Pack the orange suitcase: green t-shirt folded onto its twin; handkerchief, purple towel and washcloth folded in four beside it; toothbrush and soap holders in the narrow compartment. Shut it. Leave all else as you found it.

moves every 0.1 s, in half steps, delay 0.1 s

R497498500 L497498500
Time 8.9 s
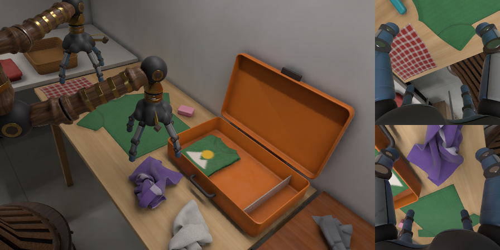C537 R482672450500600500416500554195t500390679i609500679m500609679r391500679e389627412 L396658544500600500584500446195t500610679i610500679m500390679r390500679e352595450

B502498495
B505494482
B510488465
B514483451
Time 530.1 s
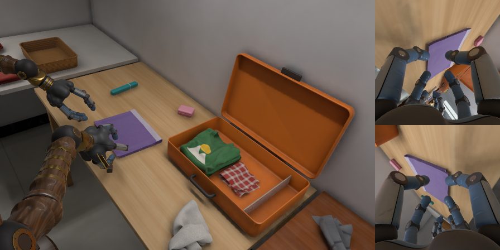C537 R444691459529569566404516525059t500460679i539500679m500539679r462500679e433618312 L404691514571570507508482598058t500539679i539500679m500461679r461500679e253615506

R511478480500518511500 L514478500499498513500t500517500i518500500m500482500r482500500e528502514
R514472475500522514500 L518472499499498516500t500517500i518500500m500482500r482500500e537504514
R514470472497526517500 L523470497499498518500t500512500i513500500m500487500r487500500e548504523
R517468472497528520500 L527472496497498520500i508500500r492500500e561502530
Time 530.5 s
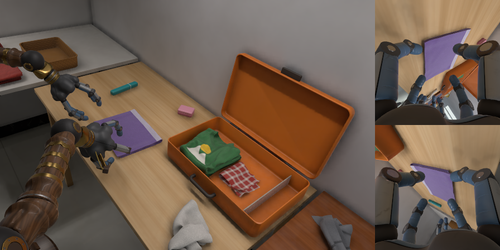C537 R447685454531573561408507539081t500449679i550500679m500551679r450500679e431618309 L407686514563577506509485598101t500561679i559500679m500440679r441500679e258615509

R518468473497530520500 L531474497499496521500
R520470475497532520500 L534478497499496521500
R518472476497532520500 L533484496499498521500m500499500
R520474477499532518500e472522509 L535488496499498521500
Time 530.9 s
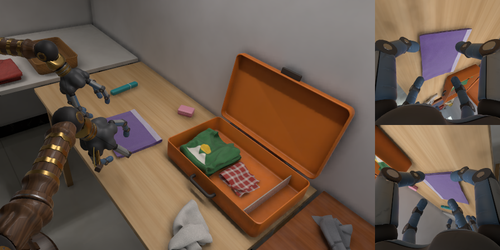C537 R451679448533579552420494560082t500449679i551500679m500551679r449500679e427620307 L414681514550586506509488599109t500564679i565500679m500436679r436500679e273615515

R518476482500532517500e466526511 L538492496499498521500
R518480482503534514500 L540498494499500521500
R517482483504534513500 L542500491499502521500
R516482484504534513500 L547504493499502521500
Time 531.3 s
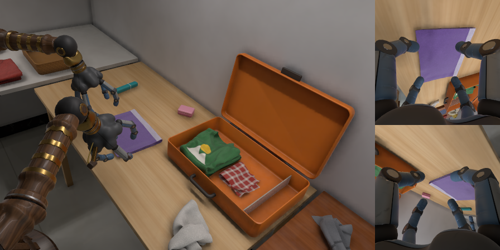C537 R456674443535582545439483578082t500449679i551500679m500551679r449500679e420624308 L422681513534594505510491599109t500564679i565500679m500436679r435500679e292613521

R516484484504536513500 L549506490499502521500
R516484484506536511500e459528524 L552508490499502521500
R514484486506534511500e477518520 L554512489497502520500
R511488489506532511500e501506518 L554514489497504520500
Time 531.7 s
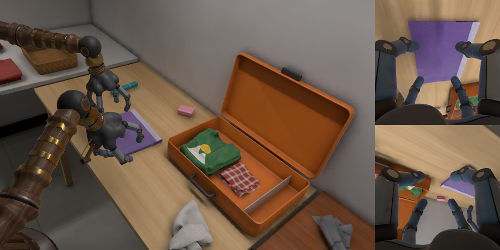C537 R460671440537584539465474590082t500449679i551500679m500551679r449500679e412630312 L434683511518598502513495599109t500564679i565500679m500436679r435500679e315608524

R513490490504530510500e496510521 L552516490499502518500
R511492492503526508500e483516525 L545516489500502514500
R506494494504522507500 L538514490500502511500
R503496494503518506500 L530512493500502508500
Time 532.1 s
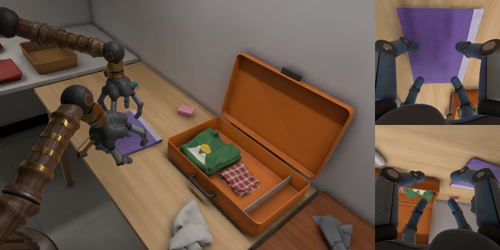C537 R463669438538586534487469594082t500449679i551500679m500551679r449500679e409632315 L444687508504600501516499599109t500564679i565500679m500436679r435500679e337602522

R501496496501512504500 L520508494500500506500
L508504497
R500498500500502500500
hold
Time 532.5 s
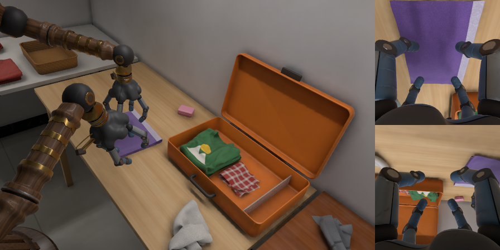C537 R463669437538587532495468594082t500449679i551500679m500551679r449500679e407634318 L448689507500600500515500599109t500564679i565500679m500436679r435500679e346599518

R497498500
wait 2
R497498500
hold
R497498503
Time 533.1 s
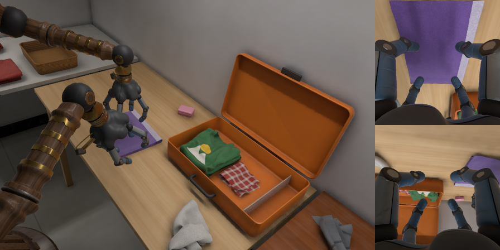C537 R463669437539587532495468595082t500449679i551500679m500551679r449500679e407634318 L448689507500600500516500599109t500564679i565500679m500436679r435500679e346600518

hold
hold
hold
L499508499
L497518497
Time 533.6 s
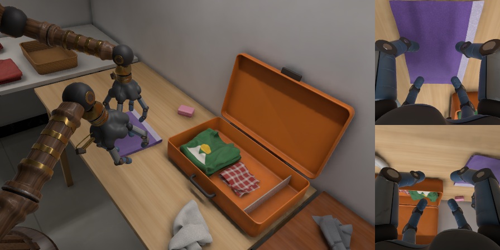C537 R463669438539587532495468595082t500449679i551500679m500551679r449500679e407634318 L448689507500600500516500599109t500564679i565500679m500436679r435500679e346600518

L496528496500502500500
L497534497
L497538497
L497536497
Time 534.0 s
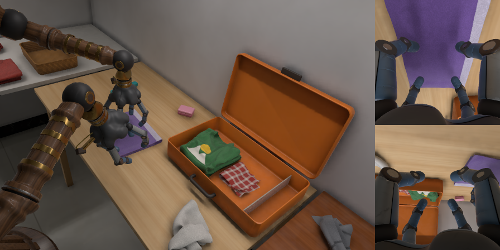C537 R463669438539587532495468595082t500449679i551500679m500551679r449500679e407634318 L448696507500600500516500599109t500564679i565500679m500436679r435500679e347601516

L496530499
L496522499
L497510497
hold
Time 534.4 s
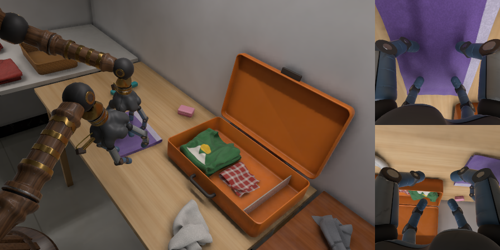C537 R463669438539587532495468595082t500449679i551500679m500551679r449500679e407634318 L448703506500600500516500599109t500564679i565500679m500436679r435500679e348604513

hold
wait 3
L499498501
hold
hold
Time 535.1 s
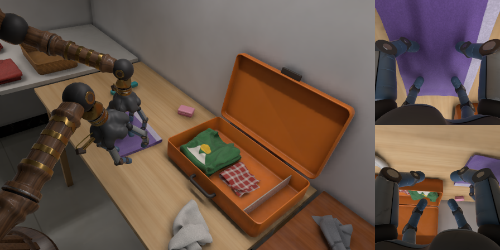C537 R463669438539587532495468595082t500449679i551500679m500551679r449500679e407634318 L448703506500600500516500599109t500564679i565500679m500436679r435500679e348604513

hold
L497500500
hold
L497502500
L497502500
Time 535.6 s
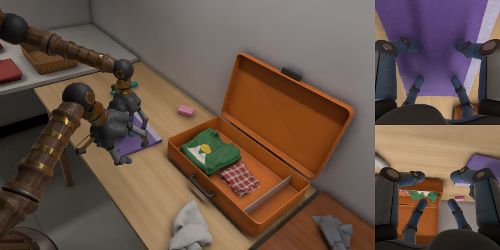C537 R463669438539587532495468595082t500449679i551500679m500551679r449500679e407634318 L448703507500600500516500599109t500564679i565500679m500436679r435500679e348604513

L499502499
L499502499
L497504500
L497504500
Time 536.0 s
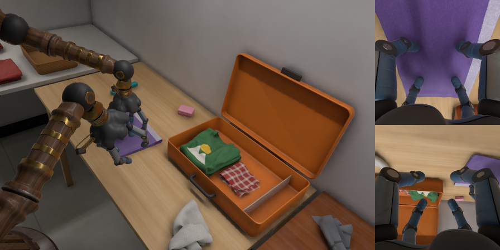C537 R463669438539587532495468595082t500449679i551500679m500551679r449500679e407634318 L448704507500600500516500599109t500564679i565500679m500436679r435500679e348604512

L499504499
L497504500
L497504500
L497504500
